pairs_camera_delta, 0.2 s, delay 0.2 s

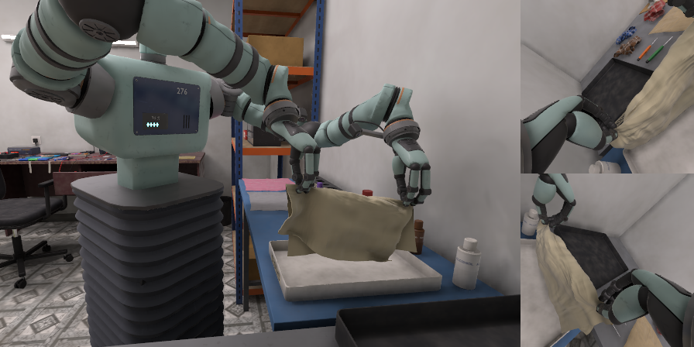R 71 22 466, -2 98 19, 46 18 -87, 0, tips 13 36 103, 19 46 105, 4 47 104. L 271 48 500, -1 98 19, -13 -19 97, 0, tips 13 -37 103, 18 -47 105, 4 -47 104. Base. Camera 308, 1 -98 -19

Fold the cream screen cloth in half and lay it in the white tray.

R: position x=+17 y=+21 z=+2 rotation rx=-0.1 ry=+0.0 rz=-0.4 thumb thumb_x=+1 thumb_y=+8 thumb_z=-3 index index_x=-1 index_y=-8 index_z=-3 middle middle_x=+0 middle_y=-2 middle_z=-1 | L: position x=+17 y=+21 z=+1 rotation rx=-0.1 ry=+0.0 rz=-0.2 grip=+1 thumb thumb_x=+0 thumb_y=-8 thumb_z=-3 index index_x=-1 index_y=+7 index_z=-3 middle middle_x=+0 middle_y=+1 middle_z=+0 | base forward=+0 left=+0 turn_left=+0.0
